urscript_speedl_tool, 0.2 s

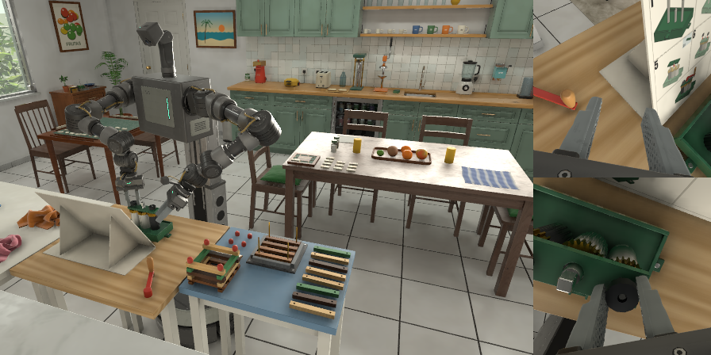R -595 739 1416, 0 100 0, -98 0 -20, 29. L -409 676 1184, -68 71 -21, -30 0 96, 41. Base. Camera 880, 0 40 92, 100 1 0

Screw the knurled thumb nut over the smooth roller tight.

speedl(in_tool([0.001, 0.001, 0.001, 0.00, 0.01, 2.10]), a=5) # right
rq_move(255) # right
speedl(in_tool([0.000, 0.000, 0.000, 0.00, 0.00, 0.00]), a=5) # left
rq_move(161) # left
set_base([0.000, 0.000, 0.00])
